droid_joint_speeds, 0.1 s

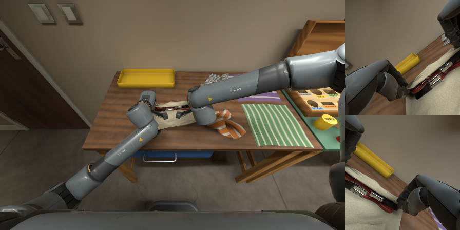R joints 95 53 -109 113 -160 63 -66, 593 -91 919, 42 0 -91, 91 1 42, 0, tips 15 40 123, 24 49 124, 6 45 124, -13 48 121. L joints 12 27 -40 113 -19 -64 56, 585 99 919, 41 0 -91, -91 0 -41, 0, tips 16 -36 124, 24 -50 125, 6 -49 125, -13 -48 121. Torso joints 668. Base. Head 0 52. Camera 125 0 1416, 62 0 -79, 0 -100 0

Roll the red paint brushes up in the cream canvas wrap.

[0.00, 0.00, 0.00, 0.00, 0.00, 0.00, 0.00, 1.00, -0.012, -0.043, 0.019, 0.000, 0.038, 0.019, 0.000, 0.032, 0.005, 0.004, 0.018, 0.000, 0.00, 0.00, 0.00, 0.00, 0.00, 0.00, 0.00, 0.99, -0.007, 0.033, 0.017, 0.010, -0.040, 0.020, 0.000, -0.025, 0.008, 0.000, -0.018, 0.006, 0.000, 0.000, 0.000, 0.00, 0.00, 0.00]
